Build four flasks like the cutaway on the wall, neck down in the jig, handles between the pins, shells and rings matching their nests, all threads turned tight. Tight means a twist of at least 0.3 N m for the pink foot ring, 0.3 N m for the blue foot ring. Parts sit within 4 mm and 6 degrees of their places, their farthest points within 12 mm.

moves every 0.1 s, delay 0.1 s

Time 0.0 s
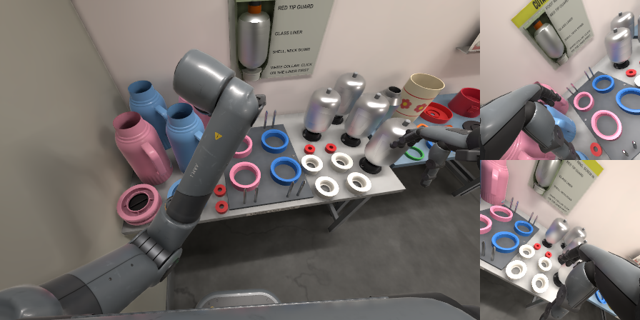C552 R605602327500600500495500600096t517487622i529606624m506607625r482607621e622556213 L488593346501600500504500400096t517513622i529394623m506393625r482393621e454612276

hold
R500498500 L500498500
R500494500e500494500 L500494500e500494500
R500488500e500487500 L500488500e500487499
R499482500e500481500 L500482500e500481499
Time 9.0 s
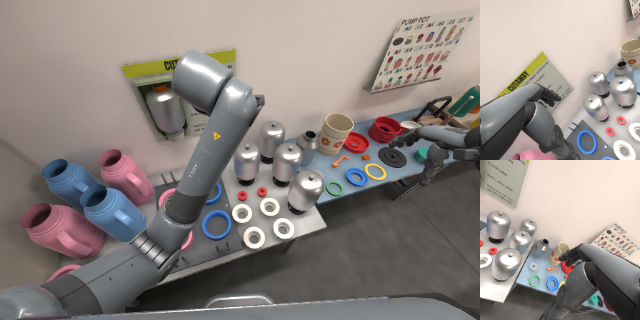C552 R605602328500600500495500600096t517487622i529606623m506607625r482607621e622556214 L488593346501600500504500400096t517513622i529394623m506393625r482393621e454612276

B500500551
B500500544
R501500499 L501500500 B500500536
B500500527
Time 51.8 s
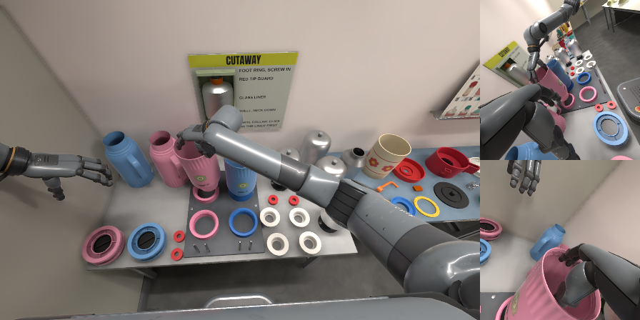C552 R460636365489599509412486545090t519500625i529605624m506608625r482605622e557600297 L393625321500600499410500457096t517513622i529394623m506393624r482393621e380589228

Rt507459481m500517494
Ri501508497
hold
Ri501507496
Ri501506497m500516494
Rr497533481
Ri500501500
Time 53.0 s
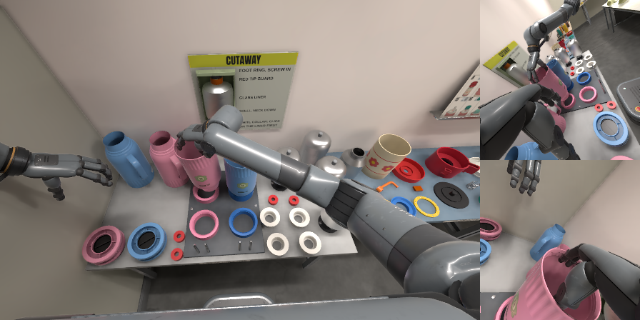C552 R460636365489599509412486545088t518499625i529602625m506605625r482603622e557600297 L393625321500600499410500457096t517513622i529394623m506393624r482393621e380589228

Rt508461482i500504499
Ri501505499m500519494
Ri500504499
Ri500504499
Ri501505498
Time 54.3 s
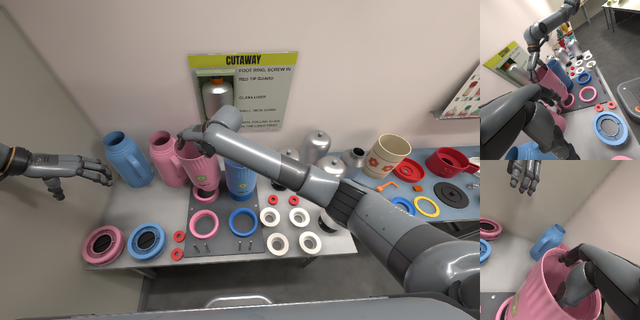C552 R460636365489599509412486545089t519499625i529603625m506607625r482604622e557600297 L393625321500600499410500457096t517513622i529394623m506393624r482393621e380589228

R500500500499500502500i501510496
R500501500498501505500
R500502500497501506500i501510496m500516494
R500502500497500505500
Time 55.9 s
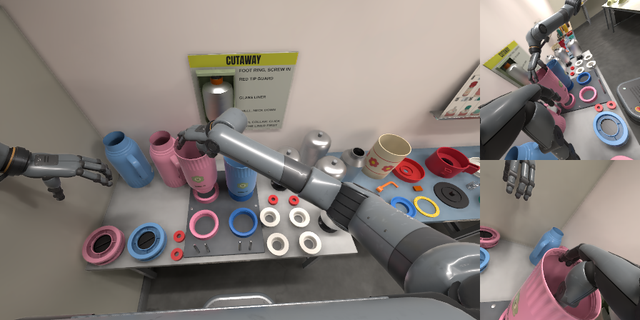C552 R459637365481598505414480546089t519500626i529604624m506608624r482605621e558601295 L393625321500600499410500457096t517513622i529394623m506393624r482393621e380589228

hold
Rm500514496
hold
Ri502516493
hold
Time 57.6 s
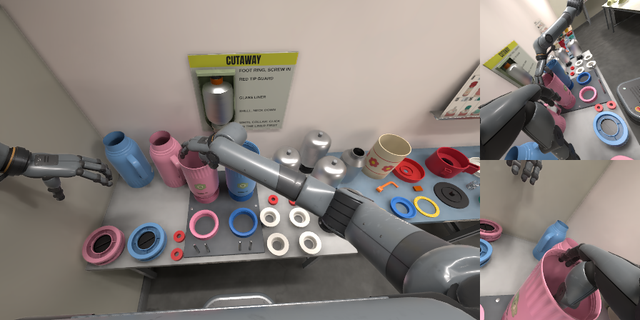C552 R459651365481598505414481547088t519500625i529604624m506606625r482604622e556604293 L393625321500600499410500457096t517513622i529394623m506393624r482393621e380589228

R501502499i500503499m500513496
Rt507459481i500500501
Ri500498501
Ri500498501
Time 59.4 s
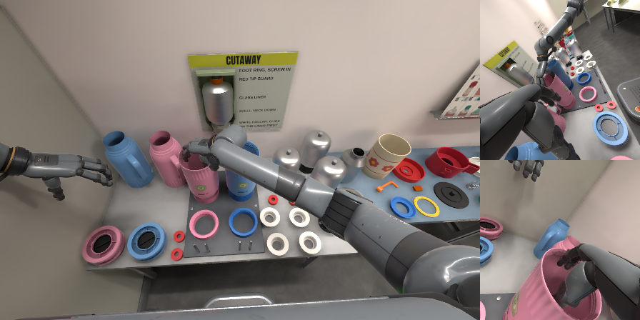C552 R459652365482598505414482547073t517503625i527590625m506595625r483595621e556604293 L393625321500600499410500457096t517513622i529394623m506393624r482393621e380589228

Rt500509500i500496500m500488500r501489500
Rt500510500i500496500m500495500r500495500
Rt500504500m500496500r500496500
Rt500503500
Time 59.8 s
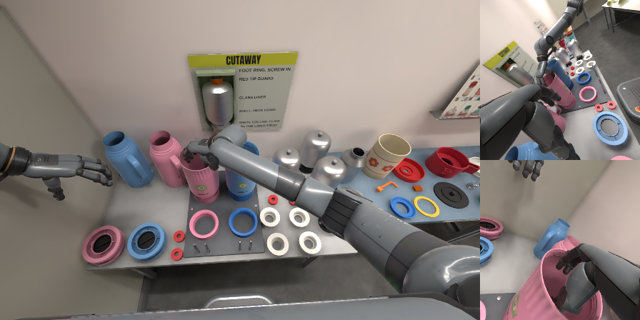C552 R459652365482598504414482547055t517510624i527581625m506582625r484582621e556604293 L393625321500600499410500457096t517513622i529394623m506393624r482393621e380589228

Rt500503500i500497500
Rt501519498i499489499m500494499
Rt500501500i500499500m500499500
Ri500503500
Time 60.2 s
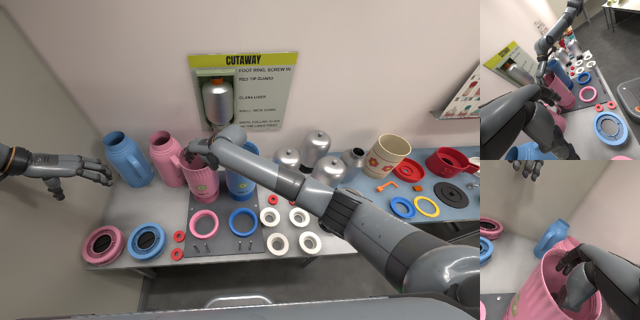C552 R459652365482598504414482547039t517520623i526574625m506578624r484580621e556604293 L393625321500600499410500457096t517513622i529394623m506393624r482393621e380589228

hold
Rt500496500
Rm500501500
R499499501
R496497502
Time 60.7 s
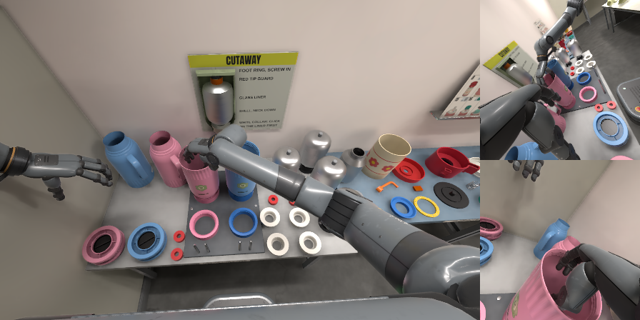C552 R459652365482598504414482547049t517514624i527579625m506580625r484580621e556604293 L393625321500600499410500457096t517513622i529394623m506393624r482393621e380589228

R495491502
R497482501
R500473500
R501466500
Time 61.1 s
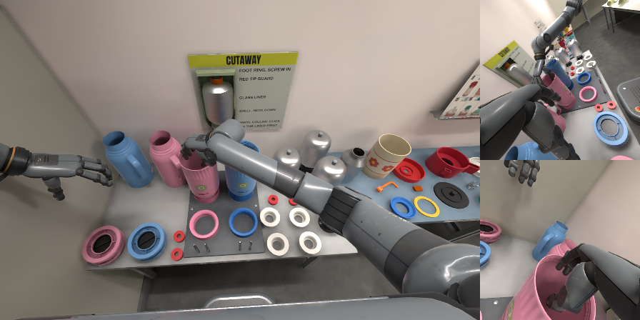C552 R458647366482598504414482547050t517514624i527580625m506580625r484580621e555603294 L393625321500600499410500457096t517513622i529394623m506393624r482393621e380589228

R501466500
R500473500
R500484500
R500493500
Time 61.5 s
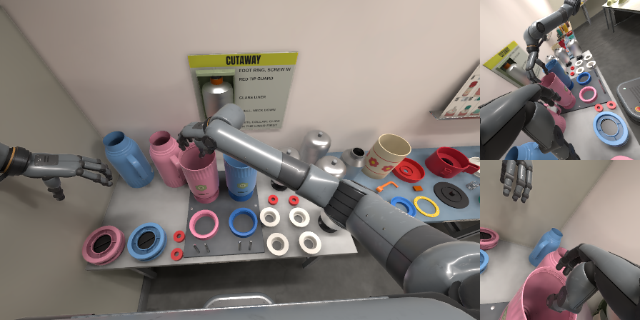C552 R458634366482598505414482547050t517514624i527580625m506580625r484580621e557600296 L393625321500600499410500457096t517513622i529394623m506393624r482393621e379589228

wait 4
Ri500501500
Rt500495501i501507501m500504501r500495499
Rt500485501i502517501m500512501r502478490
Rt500478499i502520500m500521501r503465471
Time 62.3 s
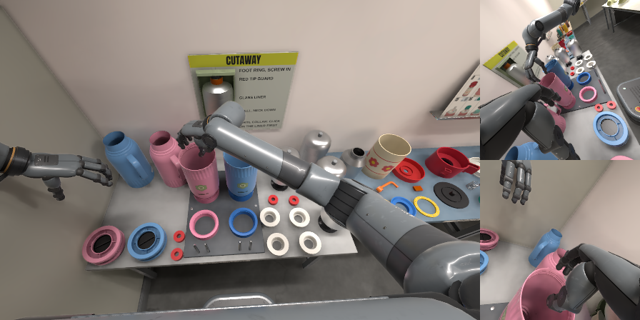C552 R458633366482598504414482547052t517513624i527581625m506581625r485579621e557600297 L393625321500600499410500457096t517513622i529394623m506393624r482393621e380589228

Rt500479497i502517498m500522499r502466456
Ri501511497m500516499r501481458
Rr500494477
Rr500499492
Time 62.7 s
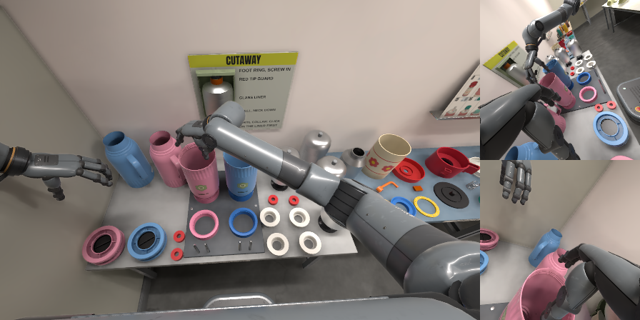C552 R458633366482598504414482547096t517490622i529602625m506604625r487540579e557600297 L393625321500600499410500457096t517513622i529394623m506393624r482393621e380589228

Rr500500495
Rt500502501i500501500
R506499499500499500500t500513502i500496500m500494500r500501497
R515496496500498499500t500518502i499490500m500489500
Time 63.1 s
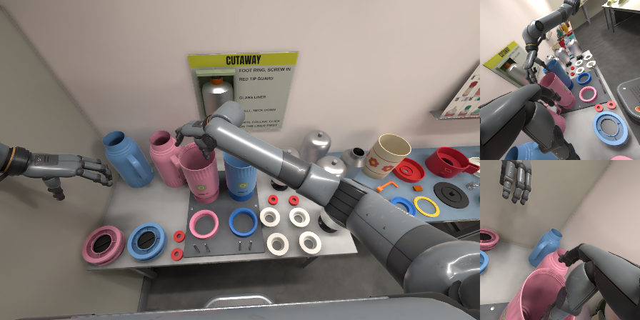C552 R458633366482598504414482547096t517488622i529603625m506607625r487540567e557600297 L393625321500600499410500457096t517513622i529394623m506393624r482393621e380589228

R527496493500496499500i499488500m500489500
R539498490500494499500t500510500i499489500m500489500
R547500489500493499500t500510500i499489500m500489500
R551501488500492499500t500514500i499489500m500489500
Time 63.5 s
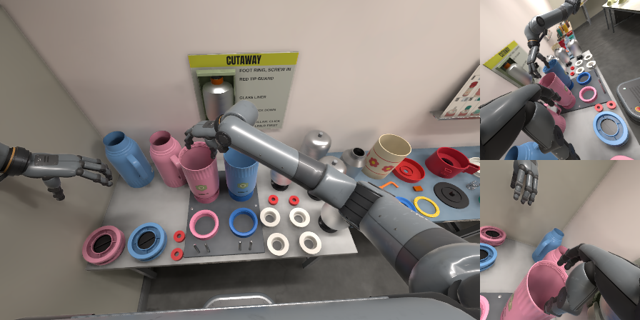C552 R469632363483598504411483542071t517505624i528590625m506595625r487540567e567600295 L393625321501600499410500457096t517513622i529394623m506393624r482393621e380589228

R551503487500491498500t500514500i499489500m500488500
R551503487500491498500i499489500m500488500
R551503487500491498500t500502500i500495500m500488500
R551503487500490498500t500501500i500495500m500494500
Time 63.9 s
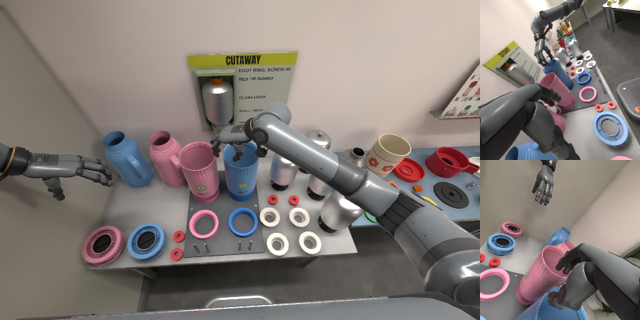C552 R491633358485599503406484530042t517520624i526577625m506580625r487540567e584599288 L393625321500600499410500457096t517513622i529394623m506393624r482393621e380589228

R552504488500490498500t500498500i500498500m500499500
R552504488500490498500t501507499i500494499m500498499r500500499
R551503487499490498500t500500499i500499500m500499500r500499500
R551503487499489498500t500501500m500498500r500499500
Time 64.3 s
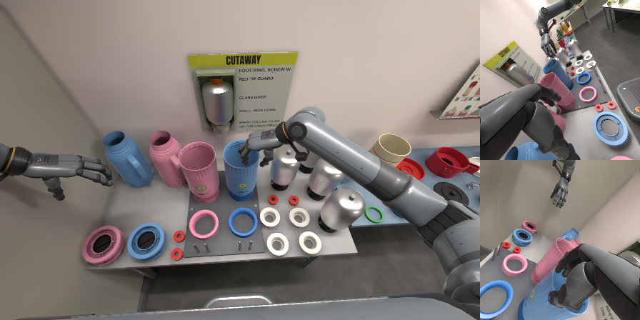C552 R513634352487599502402487516036t517521624i526572625m506575625r487540567e598595280 L393625321500600499410500457096t517513622i529394623m506393624r482393621e379589228

R551504488500489498500m500499500r500500501
R552504488500489498500i500501500
R552504488500488498500
R552503488500488498500
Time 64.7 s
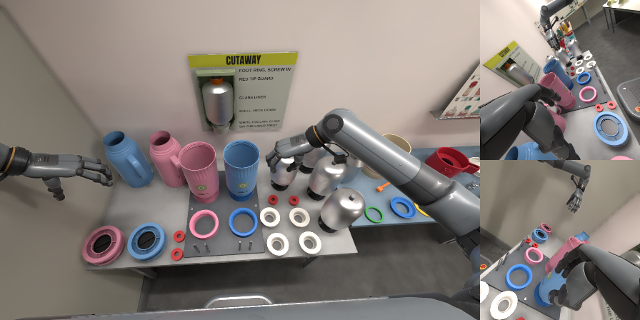C552 R535636346490599501401490500034t517521624i526572625m506573625r487540567e608589272 L393625321500600499410500457096t517513622i529394623m506393624r482393621e380589228

R552503487500487497500r500500499
R551504487500487497500
R551505488500487497500
R552505488500486497500
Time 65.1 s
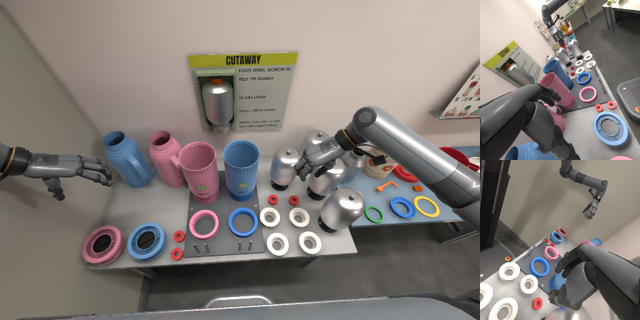C552 R557637340493600500402493481034t517522624i526572625m506573624r487540567e614584266 L393625321500600499410500457096t517513622i529394623m506393624r482393621e380589228

R552506487500486497500
R551508487500486497500
R547511488500486497500
R543513490500486497500
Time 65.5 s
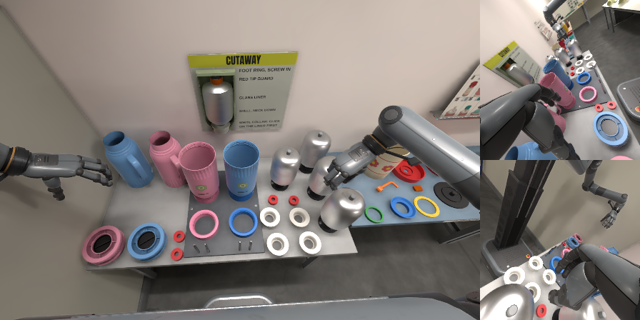C552 R580640335497600500408497461034t517522624i526572625m506573624r487540566e617579262 L393625321500600499410500457096t517513622i529394623m506393624r482393621e380589228

R532515492500489498500e501497502
R518515496500492498500
R508510498500495499500
R502504499 L499500500
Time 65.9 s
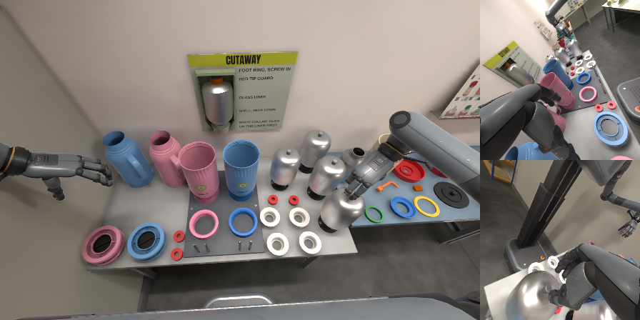C552 R593646331499600500416500446034t517522624i526572625m506572624r487540566e618578263 L393624321500600499410500457096t517513622i529394623m506393624r482393621e379589228

hold
hold
hold
hold
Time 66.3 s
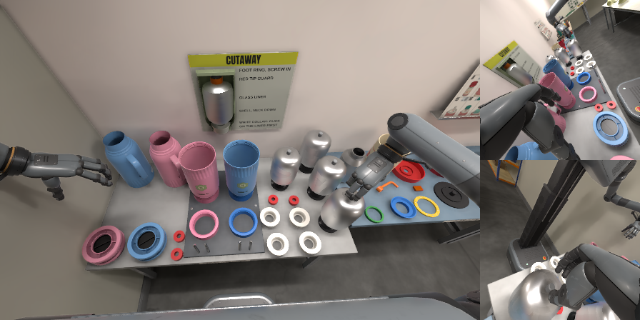C552 R594647331500600500416500445034t517522624i526572625m506572624r487540566e617578263 L393625321500600499410500457096t517513622i529394623m506393624r482393621e379589228

hold
R500500501
hold
R500500501
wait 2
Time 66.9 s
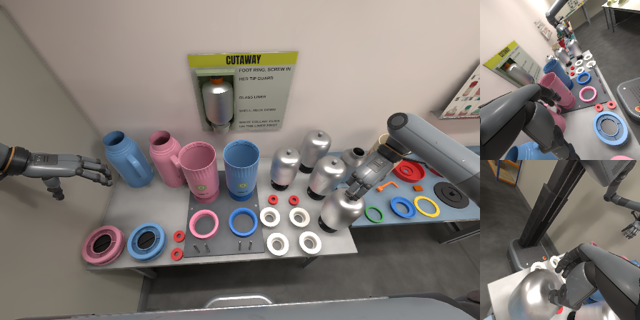C552 R594647332500600500416500445034t517522624i526572625m506572624r487540566e617579263 L393625321500600499410500457096t517513622i529394623m506393624r482393621e380589228

R500502500t500501500i500499500
R500510500501500499500t500505500i500495500m500495500
R501519500
R501521500t500501500i500499500m500498500
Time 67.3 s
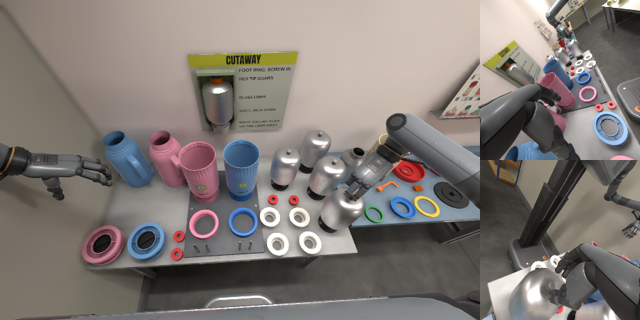C552 R594649332500600501416501445032t517523624i526571625m506572624r487540566e617579263 L393625321500600499410500457096t517513622i529394623m506393624r482393621e379589228

R500517501t500507498i500496499m500497499
R500509500t500501500i500499500m500499500
hold
R500500499
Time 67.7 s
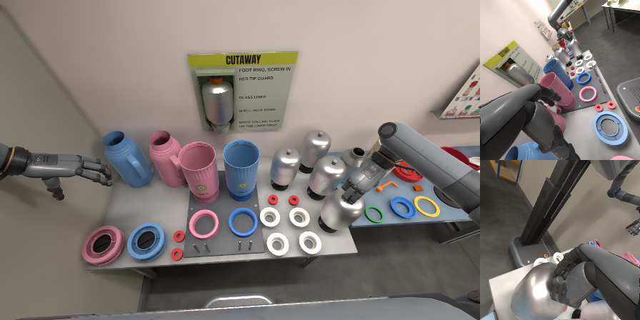C552 R594656332500600501416501445022t517529623i525566624m506567624r487540566e615583264 L393625321500600499410500457096t517513622i529394623m506393624r482393621e379589228

Ri500501500
hold
hold
Rt500506500i500496500m500495500
hold
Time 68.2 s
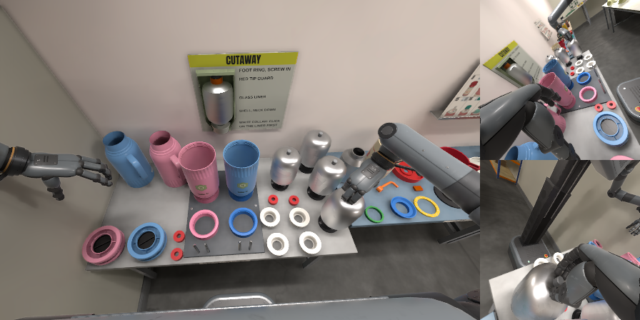C552 R594656332500600501416501445024t517527624i525567624m506567624r487540566e615583264 L393625321500600499410500457096t517513622i529394623m506393624r482393621e379589228

Rt500506500i500496500m500495500
Rt500506500i500495500m500495500
Rt500506500i500495500m500495500
Rt500506500i500497500m500501500
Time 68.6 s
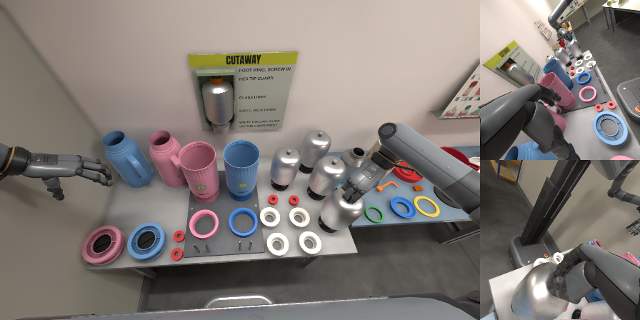C552 R594656332501600501416501445012t517533624i525562625m506561625r487540566e615583264 L393625321500600499410500457096t517513622i529394623m506393624r482393621e380589228

Rt500503499m500499500
Rt501511496i500495498m500495497r500500499
Rt502519492i499489496m500488495r500500497
Rt503522491i499488496m500488495
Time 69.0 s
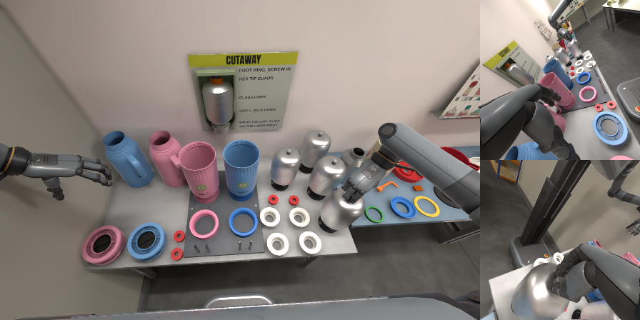C552 R594656332501600501416501445008t517536624i525561625m506560624r487540566e615582264 L393625321500600499410500457096t517513622i529394623m506393624r482393621e380589228

R500495500r500500497
R500485500m500489495r500500497
R500473500t503523491i499488496m500488495
R499464499500498500500t503524490i499487495m500488494r500500497
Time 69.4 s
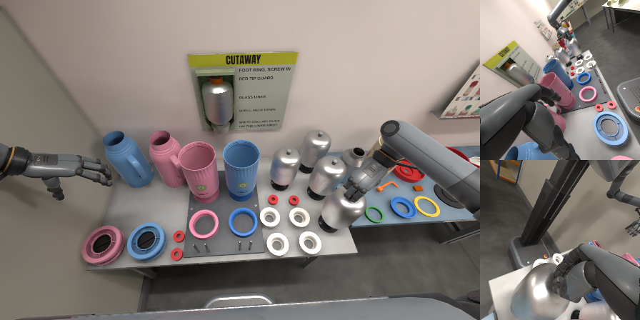C552 R594652332500600501416501445007t517537623i525560625m506560624r487540562e616581263 L393625321500600499410500457096t517513622i529394623m506393624r482393621e379589228

R494464495500494500500r500500497
R487469489500492500500
R477480481500489501500r500501498
R468493474500486501500
